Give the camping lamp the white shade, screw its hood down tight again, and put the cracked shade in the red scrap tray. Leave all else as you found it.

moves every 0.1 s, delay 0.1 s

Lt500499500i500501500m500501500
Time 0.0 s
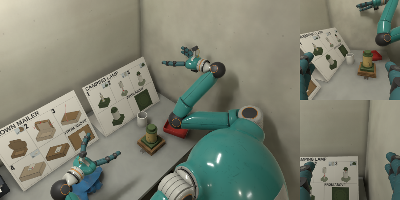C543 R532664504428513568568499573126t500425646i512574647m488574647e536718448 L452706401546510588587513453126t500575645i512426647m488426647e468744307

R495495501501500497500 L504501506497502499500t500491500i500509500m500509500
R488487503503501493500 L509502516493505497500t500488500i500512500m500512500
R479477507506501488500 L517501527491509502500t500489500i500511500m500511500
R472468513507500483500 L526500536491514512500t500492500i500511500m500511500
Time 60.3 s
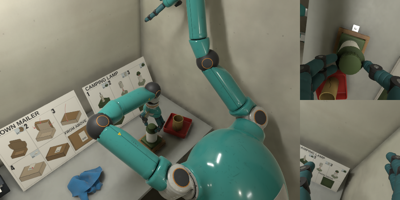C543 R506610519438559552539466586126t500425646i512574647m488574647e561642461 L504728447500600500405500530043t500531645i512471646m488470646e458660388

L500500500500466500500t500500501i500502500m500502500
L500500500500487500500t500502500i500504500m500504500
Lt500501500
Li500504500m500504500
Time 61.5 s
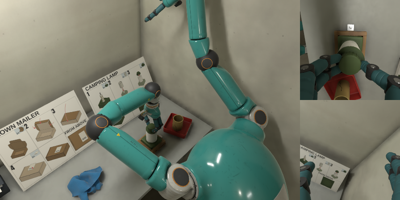C543 R506610519438559552539466586126t500425646i512574647m488574647e561642461 L504728446500600500449500586031t500526645i512477646m488478646e456666390

L501500500500560500500
L501500500500560500500e497509502
L501500500500560500500
L501500500500559500500
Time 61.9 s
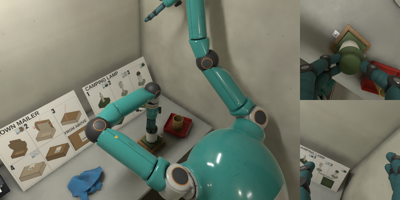C543 R506610519438559552539466586126t500425646i512574647m488574647e561642461 L504728446500600500525500597031t500526645i512477646m488478646e455669390

L500500500500559500500e497509501
L501500500500560500500
L501500500500560500500
L501500500500560500500e497511502
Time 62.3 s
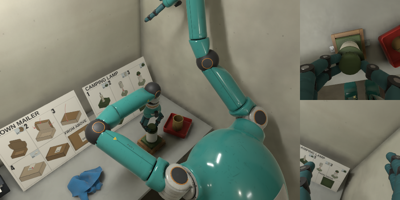C543 R506610519438559552539466586126t500425646i512574647m488574647e561642461 L504728446500600500591500542031t500526645i512477646m488478646e454674392

L500501499500560500500
L500501500500560499500e498508501
L500500500500560499500
L501500500500560500500
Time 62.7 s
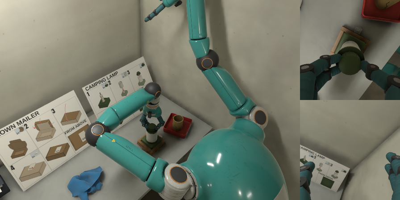C543 R506610519438559552539466586126t500425646i512574647m488574647e561642461 L504728446500600500584500445031t500526645i512477646m488478646e453679393

L501500499500560500500
L500500499500560500500e499508502
L500501500500559500500t500489497i500509497m500508498
L500501500500560500500t500496499i500503499m500503499
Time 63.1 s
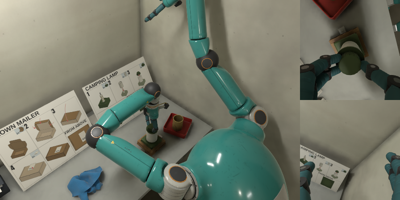C543 R506610519438559552539466586126t500425646i512574647m488574647e561642461 L504728446500600500520500402031t500526645i512477646m488478646e452682394

L500500500500556500500t500501500i500499500m500499500
L500500500500535500500t500502500i500498500m500498500
L500500500500512500500t500503500i500497500m500497500e500497499
Lt500504500i500496500m500496500
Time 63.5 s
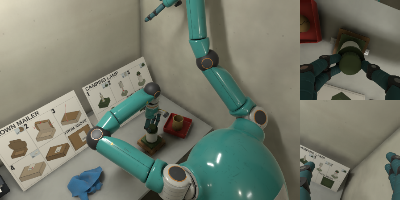C543 R506610519438559552539466586126t500425646i512574647m488574647e561642461 L504728446500600500449501414035t500528645i512475646m488476646e452686395

L500500500t500505500i500494500m500493500
Lt500503500
L500500501500493500500m500496500
L500500500500470500500
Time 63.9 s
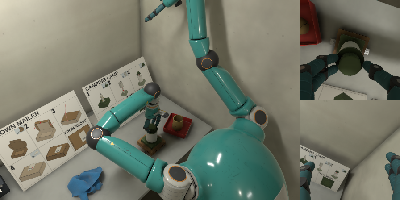C543 R506610519438559552539466586126t500425646i512574647m488574647e561642461 L504729446500600500447500415045t500533645i512470646m488470646e452685394

L501500500500450500500
L501500500500442500500
L500500500500441500500e502489496
L500500500500440500500
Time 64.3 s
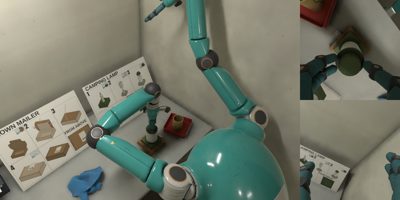C543 R506610519438559552539466586126t500425646i512574647m488574647e561642461 L504729446500600500518500402047t500533645i512469646m488468646e452682394

L500500500500440500500
L500500500500440500500
L500499500500441500500e502490498
L500500500500440500500
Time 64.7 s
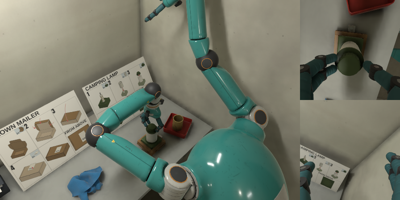C543 R506610519438559552539466586126t500425646i512574647m488574647e561642461 L504729446500600500588500453047t500533645i512469646m488468646e453678393

L500500501500440500500e502488497
L500499501500440500500
L500500500500441500500
L500500500500441500500e502490497
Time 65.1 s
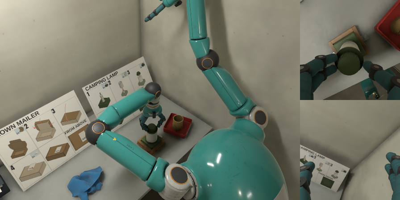C543 R506610519438559552539466586126t500425646i512574647m488574647e561642461 L504728447500600500592500540047t500533645i512469646m488468646e454674392

L500500500500440500500
L500500500500440500500
L500500500500440500500e503487496
L499500500500440500500
